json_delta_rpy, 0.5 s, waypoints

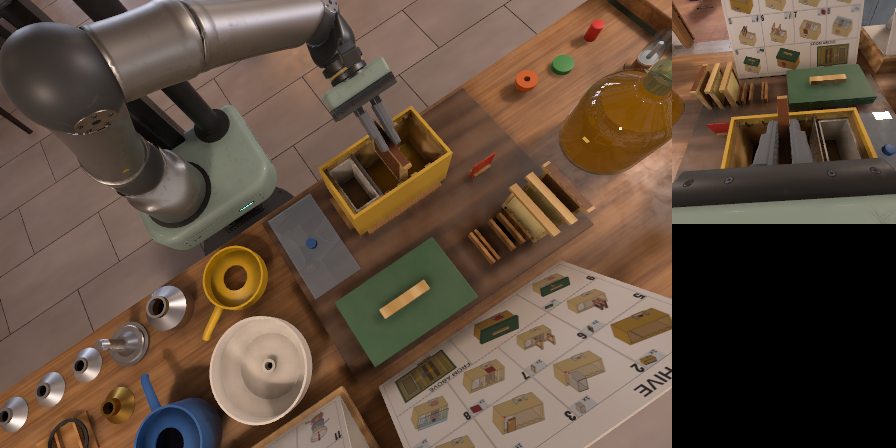R 302 416 190, 84 1 -55, 1 -100 0, 13. Base. Camera 568 255 768, -32 1 -95, 53 83 -16

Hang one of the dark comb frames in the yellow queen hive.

{"arm": {"position": {"x": -0.8, "y": 0.2, "z": -46.2}, "rotation": {"roll": 0.2, "pitch": 0.4, "yaw": -0.5}, "grip": 0.00}, "base": {"forward": 0.0, "left": 0.4, "turn_left": 0.0}}
